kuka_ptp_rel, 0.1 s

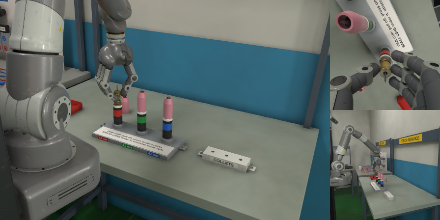R joints -26 14 1 116 -16 59 -147, 469 209 150, 0 0 -100, -93 36 0, 21, tips 0 -23 175, 30 20 177, 0 22 178, -30 20 178. Torso joints 716. Camera -243 -601 570, 70 58 -41, 65 -76 3

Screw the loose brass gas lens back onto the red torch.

GRIP(0.9)
SET_thumb({thumb_x 0.0, thumb_y 12.2, thumb_z -7.5})
SET_index({index_x 0.0, index_y -6.3, index_z -3.5})
SET_middle({middle_x 0.0, middle_y -6.9, middle_z -3.4})
SET_ring({ring_x 0.0, ring_y -7.1, ring_z -3.5})
